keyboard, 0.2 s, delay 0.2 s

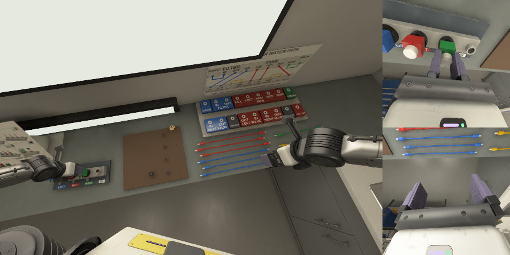R 307 505 93, -4 100 8, 94 1 33, 94. L -553 722 53, 0 100 0, 99 0 14, 23. Base. Head 12 69. Camera 836, 0 93 36, 100 0 0

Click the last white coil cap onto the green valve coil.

L> r2 x23
